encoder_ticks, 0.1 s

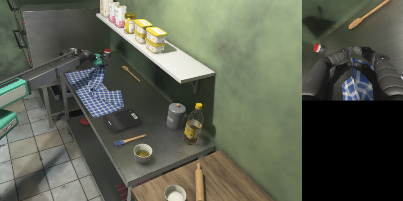R joints -75 189 190 -2 -34 142, 327 1026 121, 24 79 -56, 52 -59 -62, 0, tips 18 -3 147, 18 7 147, -18 8 146, -18 -9 146. Torso joints 829. Camera 1059 -688 1039, -15 81 -56, 97 24 9
1192,189,190,2020,1659,3658,0,18,-3,147,18,7,147,-18,8,146,-18,-9,146,829

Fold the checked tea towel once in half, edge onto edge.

1174,174,175,2007,1693,3684,0,18,13,138,18,-16,135,-18,-10,136,-18,10,136,829
